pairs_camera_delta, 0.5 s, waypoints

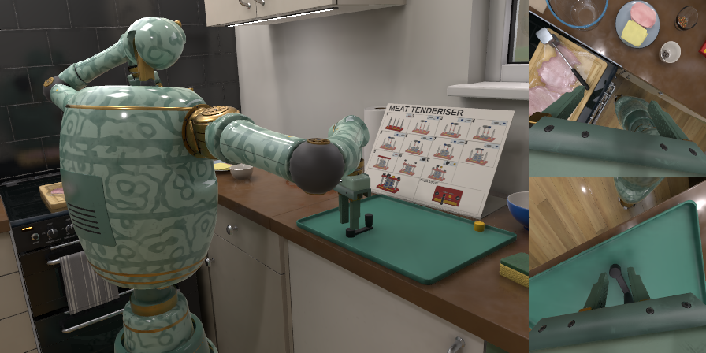R 203 107 1066, 6 96 27, -37 -23 90, 34. L -380 -240 1535, 25 84 48, 78 12 -61, 110. Base. Camera 446, -6 -96 -27

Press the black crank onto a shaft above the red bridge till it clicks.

R: position x=+3 y=+15 z=-1 | L: position x=+0 y=+1 z=+0 | base forward=+1 left=-1 turn_left=+0.0
